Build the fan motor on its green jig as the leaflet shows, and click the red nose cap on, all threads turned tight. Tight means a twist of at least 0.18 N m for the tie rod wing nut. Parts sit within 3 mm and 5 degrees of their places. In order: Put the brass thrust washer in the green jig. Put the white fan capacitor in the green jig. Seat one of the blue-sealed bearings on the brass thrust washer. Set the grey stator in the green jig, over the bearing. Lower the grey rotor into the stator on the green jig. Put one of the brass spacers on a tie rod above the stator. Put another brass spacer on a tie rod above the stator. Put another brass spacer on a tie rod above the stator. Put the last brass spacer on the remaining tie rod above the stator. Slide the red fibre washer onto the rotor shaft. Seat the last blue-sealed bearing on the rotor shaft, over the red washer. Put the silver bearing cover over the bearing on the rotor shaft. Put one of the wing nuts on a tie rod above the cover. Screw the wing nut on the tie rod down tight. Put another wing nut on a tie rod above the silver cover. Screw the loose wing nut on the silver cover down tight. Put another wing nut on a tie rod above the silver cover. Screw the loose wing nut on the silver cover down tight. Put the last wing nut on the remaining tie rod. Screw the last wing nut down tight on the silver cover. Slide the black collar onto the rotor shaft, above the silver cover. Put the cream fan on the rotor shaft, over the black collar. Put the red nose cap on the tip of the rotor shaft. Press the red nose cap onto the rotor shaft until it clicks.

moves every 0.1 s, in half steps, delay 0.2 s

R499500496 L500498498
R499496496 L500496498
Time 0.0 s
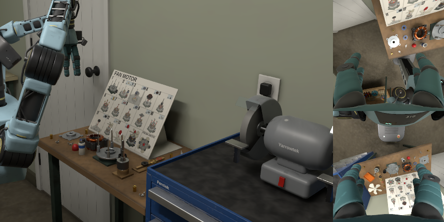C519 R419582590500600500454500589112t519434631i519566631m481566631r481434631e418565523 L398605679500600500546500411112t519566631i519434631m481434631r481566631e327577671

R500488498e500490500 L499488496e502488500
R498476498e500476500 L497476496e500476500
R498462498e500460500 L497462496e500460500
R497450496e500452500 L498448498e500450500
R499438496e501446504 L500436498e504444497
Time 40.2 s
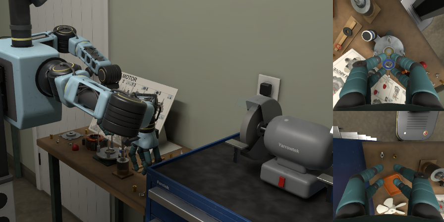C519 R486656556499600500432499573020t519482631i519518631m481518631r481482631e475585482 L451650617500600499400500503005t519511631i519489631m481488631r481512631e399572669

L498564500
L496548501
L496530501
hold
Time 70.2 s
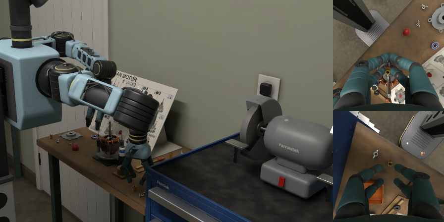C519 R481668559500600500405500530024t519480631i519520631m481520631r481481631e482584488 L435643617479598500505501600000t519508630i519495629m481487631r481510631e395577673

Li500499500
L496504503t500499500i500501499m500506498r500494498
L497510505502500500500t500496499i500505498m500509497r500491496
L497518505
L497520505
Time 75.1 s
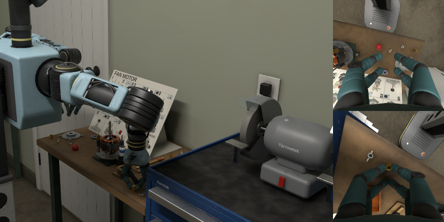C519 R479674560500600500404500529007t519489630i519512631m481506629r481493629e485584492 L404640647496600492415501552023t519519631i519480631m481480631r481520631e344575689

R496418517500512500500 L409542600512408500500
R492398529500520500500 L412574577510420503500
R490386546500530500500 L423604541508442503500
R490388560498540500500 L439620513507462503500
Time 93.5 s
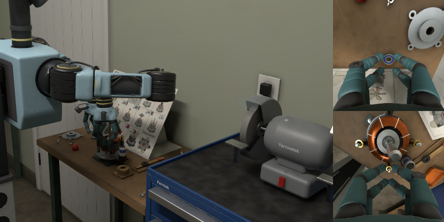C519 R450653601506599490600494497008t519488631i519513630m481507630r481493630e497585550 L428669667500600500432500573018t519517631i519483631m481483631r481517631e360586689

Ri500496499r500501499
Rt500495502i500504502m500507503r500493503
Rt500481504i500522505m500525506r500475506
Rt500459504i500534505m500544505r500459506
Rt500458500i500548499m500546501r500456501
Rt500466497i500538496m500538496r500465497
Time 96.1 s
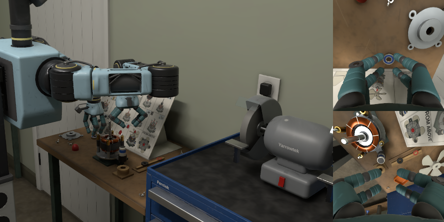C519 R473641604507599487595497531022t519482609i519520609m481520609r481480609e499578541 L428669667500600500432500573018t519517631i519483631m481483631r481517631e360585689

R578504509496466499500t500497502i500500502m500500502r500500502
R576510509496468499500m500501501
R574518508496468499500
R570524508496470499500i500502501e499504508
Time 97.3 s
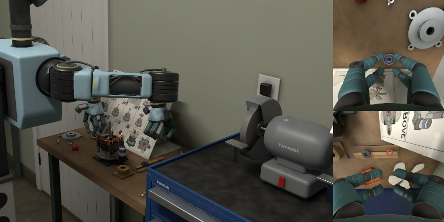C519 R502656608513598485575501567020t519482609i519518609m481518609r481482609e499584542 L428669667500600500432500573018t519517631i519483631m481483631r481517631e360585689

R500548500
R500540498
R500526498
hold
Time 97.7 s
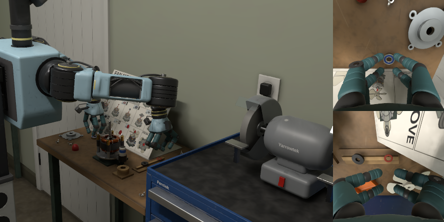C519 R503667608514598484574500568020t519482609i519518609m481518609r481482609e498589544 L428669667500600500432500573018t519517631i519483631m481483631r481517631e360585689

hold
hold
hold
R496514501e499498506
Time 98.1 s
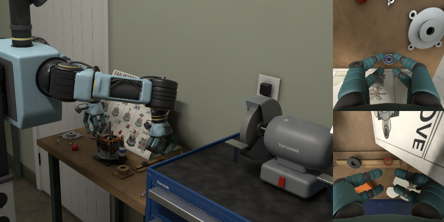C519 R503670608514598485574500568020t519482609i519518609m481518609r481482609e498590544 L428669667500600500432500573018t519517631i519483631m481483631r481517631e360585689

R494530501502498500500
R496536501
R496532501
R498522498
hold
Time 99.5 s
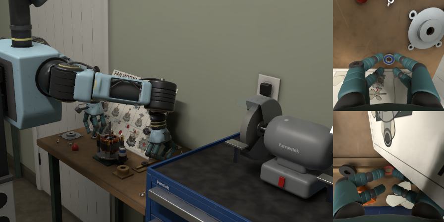C519 R502676608514598486573500568011t519486608i519514608m481514609r481486609e497592546 L428669667500600500432500573018t519517631i519483631m481483631r481517631e360585689

R500486498r500504498
R500460498m500498498
R500422498m500499499r500501500
R498390498i500498499m500501501r500499501
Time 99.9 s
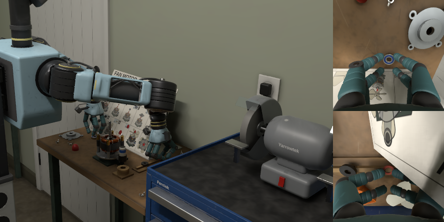C519 R502675608514598486573500568011t519486609i519514608m481511607r481490607e497592546 L428669667500600500432500573018t519517631i519483631m481483631r481517631e360585689

R498368498m500501501
R496358499e506438487
R484358500498494500500i500497498
R462364505498482500500i500496498m500499500r500501500
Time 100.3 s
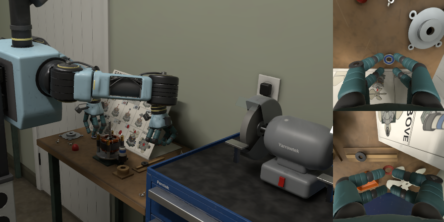C519 R502655608514598486573499568011t519487609i519514609m481511607r481490607e499583541 L428669667500600500432500573018t519517631i519483631m481483631r481517631e360585689

R429388510498466500500
R397422515498452500500t500503499i500495498m500498499r500502499
R372456520498440500500
R360480522500432500500
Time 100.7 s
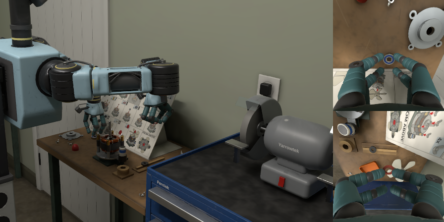C519 R496638610516598488565499576011t519487609i519514609m481510607r481490607e499577541 L428669667500600500432500573018t519517631i519483631m481483631r481517631e360585689

R354492523500430500500i500495497e487490562
R354500523500430500500e484490569
R368508521500436502500
R393518515500448502500
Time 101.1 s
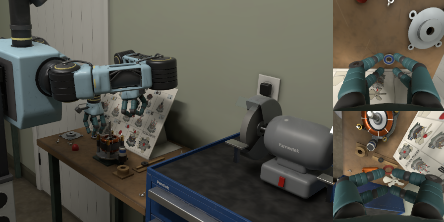C519 R474634613520598494533499594011t519487609i519514609m481509607r481491607e498574547 L428669667500600500432500573018t519517631i519483631m481483631r481517631e360585689

R425520511500464502500
R458514504500480502500
Ri500496497r500499500
Rt500502499i500497498m500501501r500498501
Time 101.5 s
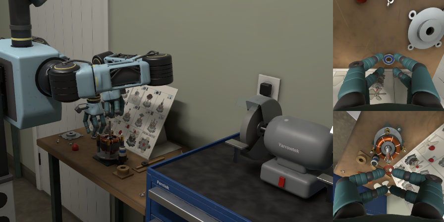C519 R457636616521598500506499600011t519487609i519514609m481509607r481491607e495574558 L428669667500600500432500573018t519517631i519483631m481483631r481517631e360585689

hold
Rr500499501
R500502498
R500510498
R500520498498500500500
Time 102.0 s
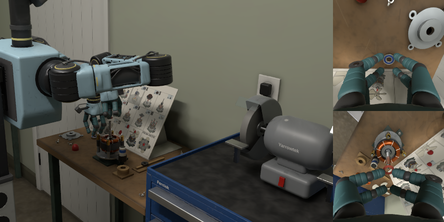C519 R456637617520598500503499600011t519487609i519514609m481510607r481490608e494574559 L428669667500600500432500573018t519517631i519483631m481483631r481517631e360585689

R500528498
R500536498
R500546498
R500554498
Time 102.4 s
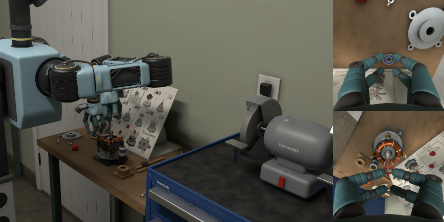C519 R456640617520598499503500600011t519487609i519514609m481510607r481490608e494576559 L428669667500600500432500573018t519517631i519483631m481483631r481517631e360585689

R499554496
R499550496
R499548496
R498544498
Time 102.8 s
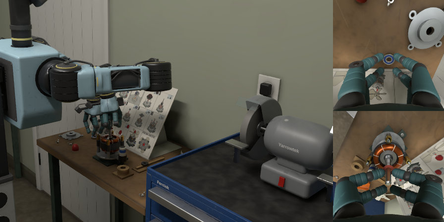C519 R456649617520598499503500600011t519487609i519514609m481510607r481490608e494580560 L428669667500600500432500573018t519517631i519483631m481483631r481517631e360585689

R498532498
hold
hold
hold
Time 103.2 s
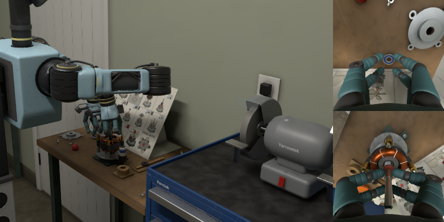C519 R456655617520598499503500600011t519487609i519514609m481510607r481490608e494584561 L428669667500600500432500573018t519517631i519483631m481483631r481517631e360585689

R500500498
hold
Rt500501500i500498499 L500506498
R500498498t500501500i500501500 L500520498498500500500
R500496498t500498500i500502500m500502500r500498500 L498532498
Rt500495500i500505500m500505500r500495500e500494500 L498536498
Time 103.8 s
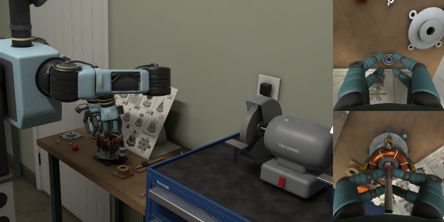C519 R456656617520598499503500600011t519487609i519514609m481510607r481490608e494584561 L428670667500600500432500573018t519517631i519483631m481483631r481517631e361586689

R500484498t500491500i500508500m500510501r500490501 L498528498
R498466498m500510501r500490501
R498442498
R500424498
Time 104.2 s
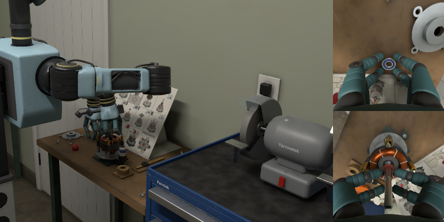C519 R456654617520598499503500600025t519479609i519520610m481518608r481482609e494582560 L428675667500600500432500573018t519517631i519483631m481483631r481517631e362587688

R502420498
R500428498e501460494
R500448498e499468496
R500470498e500482498
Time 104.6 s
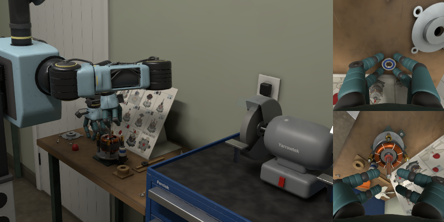C519 R456643616520598500503499600028t519478609i519522610m481521609r481478609e494579559 L428675667500600500432500573018t518517631i519483631m481483631r481517631e362587688

R500486500
hold
Lt500501500
hold
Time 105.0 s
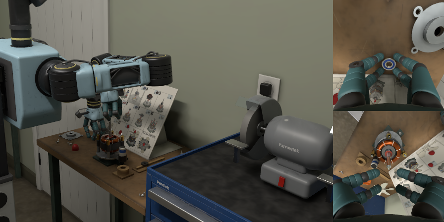C519 R456638616520598500503500600028t519478609i519522610m481522609r481478609e494575559 L428675667500600500432500573018t518517631i519483631m481483631r481517631e362588688

hold
R509490475500484502500t500505499i500495499m500496500r500504500 Lt500496500i500505500m500504500r500496500
R521482449501468504500t500502499i500497498m500498499r500502499
R537474418499448508500t500504500i500496500m500496501r500504501 Lt500495500
R548474396497434510500t500501499i500498499m500498499r500502499 Lt500495500i500505500m500505500r500495500
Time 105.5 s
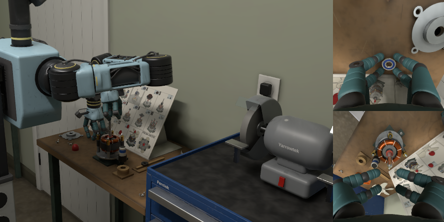C519 R457637614519598501496500600023t519481609i519520609m481520609r481480609e496574555 L428675668500600500432500573014t519516631i519485631m481485631r481516631e362588688

R554480381497424510500t500500501i500500501m500500501r500500501 Lt500495500
R559492376495420509500t500501499i500498499m500498499r500502499 Lr500495500
R566508384493420509500t500500501i500500501m500500501r500500501 Lt500498499i500503499m500503499r500496499
R572524395491420507500t500501499i500498499m500498499r500502499 L500500498i500503498m500504498r500496498
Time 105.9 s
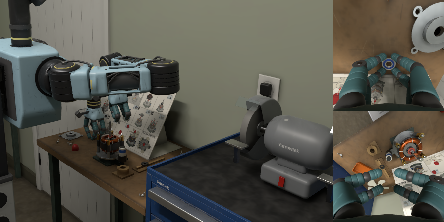C519 R464633599513599506464499593021t519481609i519518609m481518609r481482609e499574536 L428675667500600500432500573007t519512631i519488631m481487631r481515631e362588688

R573544401491424507500t500501500i500500501m500500501r500500501 L501478494
R567562400491428505500t500501500 L503448490
R552578398491434505500 L509408477m500502499
R536592396492440503500 L513384464
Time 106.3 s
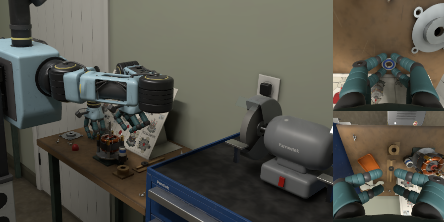C519 R476638582505600507427499569019t519482608i519518609m481517609r481483609e494578507 L428674667500600500432500573006t519512631i519490630m481488631r481514631e362588688

R522600398492444501500 L518368455
R514604399492446501500 L519362451e520444497
R515602407492448501500e453508450 L523362446e529440494
R519600419492452501500 L526366440e539440488
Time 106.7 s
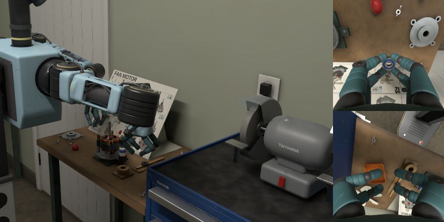C519 R482653566501600504408499540019t519483609i519518610m481518609r481482610e484582490 L431655661501600500432501573006t519512631i519489630m481488631r481514631e361582689

R516588441494464499500 L533384423e556450482
R511572462496478499500 L541406403e575456473
R505548481 L548442384e596468462
L553472373
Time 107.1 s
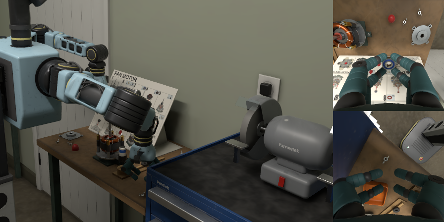C519 R485669553499600500401499516019t519483609i519518610m481518609r481482610e477583484 L436635651500600500432500573006t519512631i519489630m481488631r481514631e367572687

L556496369
L554508371
L545514387
L536514410
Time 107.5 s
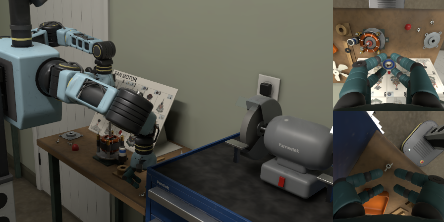C519 R486673552500600500401500513019t519483609i519518610m481518609r481482610e478583484 L446630629499600500432499573006t519512631i519489630m481488631r481514631e388568677

L520510445
hold
hold
L498500498
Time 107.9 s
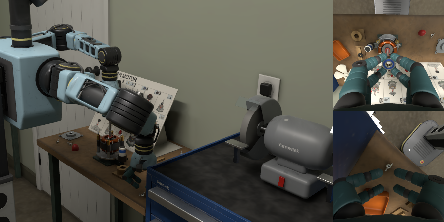C519 R486673552500600500401500513019t519483609i519518610m481518609r481482610e478583484 L451632617499600500432500573006t519512631i519489630m481488631r481514631e396570671

hold
hold
L498508498e502496498
L495516497
L496522499
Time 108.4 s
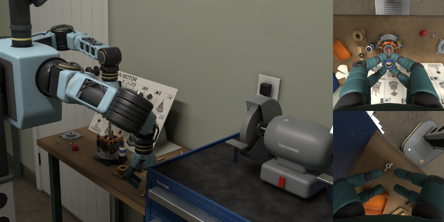C519 R486673552500600500401500513019t519483609i519518610m481518609r481482610e478583484 L451632617500600500432500573006t519512631i519489630m481488631r481514631e397570671

L496522499
L496522501
L496520501
L498514500500500500500
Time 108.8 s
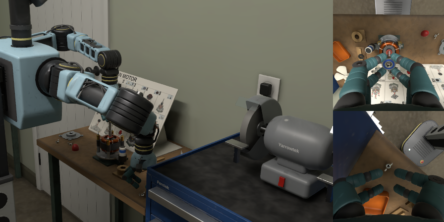C519 R486673552500600500401500513019t519483609i519518610m481518609r481482610e478583484 L451635616500600500432500573006t519512631i519489630m481488631r481514631e397570670

hold
hold
hold
hold
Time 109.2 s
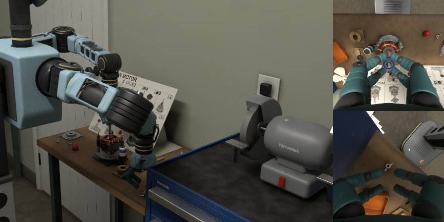C519 R486673552500600500401500513019t519483609i519518610m481518609r481482610e478583484 L451638616500600500432500573006t519512631i519489630m481488631r481514631e398572670

hold
L496498501
L494498501
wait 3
L498516500
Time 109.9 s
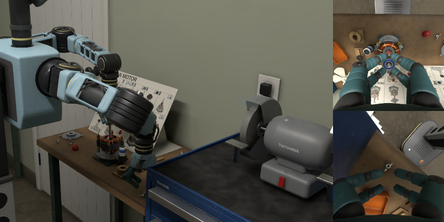C519 R486673552500600500401500513019t519483609i519518610m481518609r481482610e478583484 L451638616500600500432500573006t519512631i519489630m481488631r481514631e397572670

L498532500
L496538501
L496534501
Li500501500m500503499
hold
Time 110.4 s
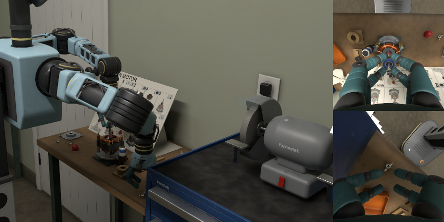C519 R486673552500600500401500513019t519483609i519518610m481518609r481482610e478583484 L451642616499600500432500573006t519512631i519489630m481488631r481514631e398574670

hold
L498500500
hold
hold
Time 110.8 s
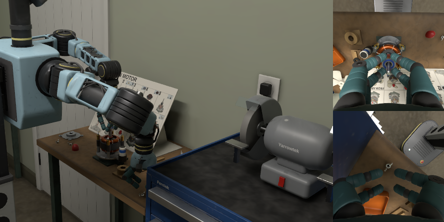C519 R486673552500600500401500513019t519483609i519518610m481518609r481482610e478583484 L451645616500600500432500573006t519512631i519489631m481488631r481514630e398575670

Li500501500m500502500r500499500
L496496501t500501500i500500499m500501500r500501500
L496486501t500502500i500498500m500498500r500502500
L496476501t500503500i500497500m500497500r500502500
L496478501
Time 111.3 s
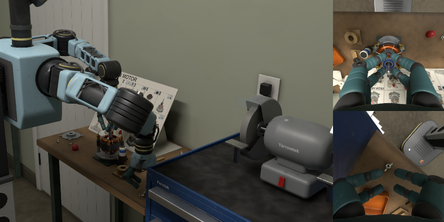C519 R486673552500600500401500513019t519483609i519518610m481518609r481482610e478583484 L451644616500600500432500573007t519512631i519489631m481488631r481515631e398575670

Li500497500
Lt500501500r500499500
Lt500501500i500498500m500499500r500499500
hold
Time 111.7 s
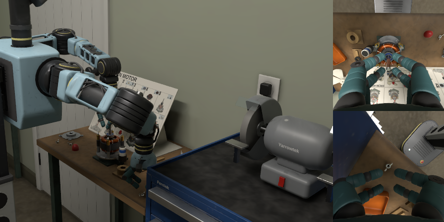C519 R486673552500600500401500513019t519483609i519518610m481518609r481482610e478583484 L451641616500600500432500573013t519515631i519486631m481485631r481516631e398574671

Lr500500501
Lt500496500i500504500m500505500r500496500
hold
Lr500495500
Lt500496500i500504500m500505500r500495500
Lt500496500i500504500m500505500r500495500
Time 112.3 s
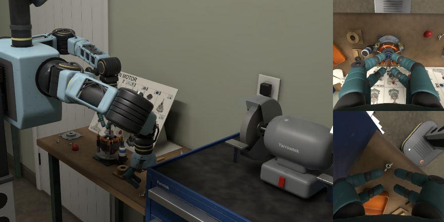C519 R486673552500600500401500513019t519483609i519518610m481518609r481482610e478583484 L451641617500600500432500573009t519512631i519487631m481488631r481513631e398574671

Lt500496500i500504500m500505500r500495500
Lt500496500i500504500m500505500r500495500
Lt500496500i500504500
L498504500i500504501
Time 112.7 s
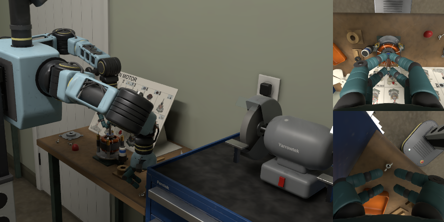C519 R486673552500600500401500513019t519483609i519518610m481518609r481482610e478583484 L451641617500600500432500573000t519508631i519491631m481493631r481508631e398574671

L498514500t500496498i500507497m500509496r500491496
L498524500t500494497i500510495m500512494r500488494
L498530500t500496498i500506497m500507497r500493497
L498532500t500497499i500505498
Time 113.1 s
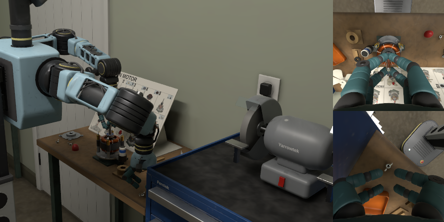C519 R486673552500600500401500513019t519483609i519518610m481518609r481482610e478583484 L451643617500600500432500573000t519506631i519493631m481494632r481506632e398574671

L498532500i500504498
L496530501e505508495
L496530499t500497499m500506497r500494497
L496526499
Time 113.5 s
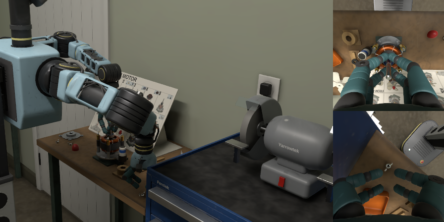C519 R486673552500600500401500513019t519483609i519518610m481518609r481482610e478583484 L451648617499600500432500573000t519506631i519493631m481494632r481506631e398577670

Lt500498499
L496520501m500505498r500495498
L496508501t500494497i500509496m500510496r500490496
L496500501t500491496i500513493m500514494r500485494
